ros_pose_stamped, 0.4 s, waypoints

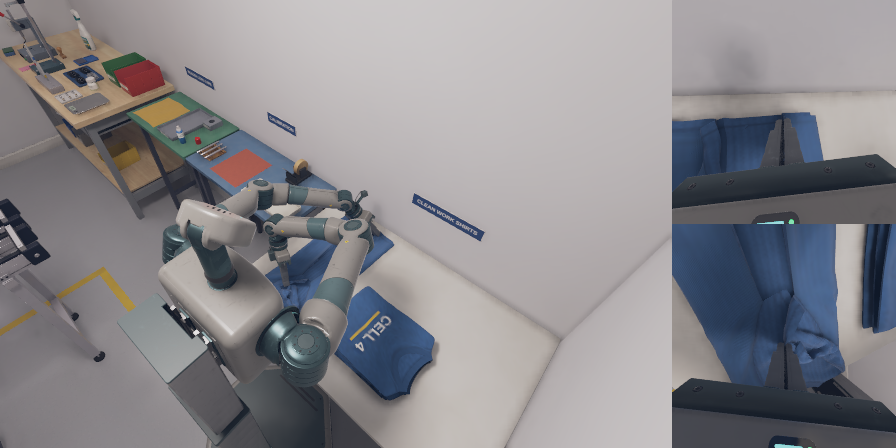R 345 166 52, -20 -28 -94, -42 -84 34, 2. L 805 60 31, 41 -42 -81, -6 -90 43, 3. Base. Camera -131 -508 1276, 51 44 -74, 66 -76 0
right_pose: {position: {x: 0.3446, y: 0.1655, z: 0.0523}, orientation: {x: 0.957, y: -0.230, z: -0.063, w: 0.163}}
right_gripper: {position: 0.0021}
left_pose: {position: {x: 0.8055, y: 0.0597, z: 0.0313}, orientation: {x: 0.952, y: 0.016, z: 0.209, w: 0.225}}
left_gripper: {position: 0.0030}
base: {forward: 0.0000, left: 0.0000, turn_left: 0.000}

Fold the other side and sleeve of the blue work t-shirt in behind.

right_pose: {position: {x: 0.3447, y: 0.1652, z: 0.0521}, orientation: {x: 0.958, y: -0.228, z: -0.064, w: 0.161}}
right_gripper: {position: 0.0000}
left_pose: {position: {x: 0.8056, y: 0.0573, z: 0.0317}, orientation: {x: 0.952, y: 0.015, z: 0.210, w: 0.222}}
left_gripper: {position: 0.0056}
base: {forward: 0.0000, left: 0.0001, turn_left: 0.000}
